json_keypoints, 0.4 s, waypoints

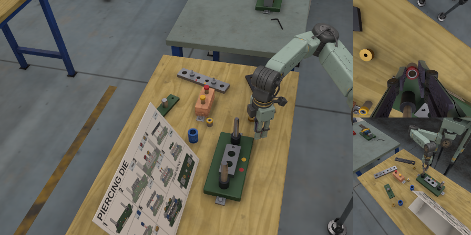R 567 10 66, 0 0 -100, -53 85 0, 23. Base. Camera 520 863 1048, 26 -63 -73, -95 -30 -8
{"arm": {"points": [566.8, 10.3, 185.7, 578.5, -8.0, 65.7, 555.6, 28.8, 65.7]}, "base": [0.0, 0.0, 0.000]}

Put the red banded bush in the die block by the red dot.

{"arm": {"points": [591.6, 59.8, 229.0, 594.5, 49.9, 109.0, 589.0, 69.5, 109.0]}}
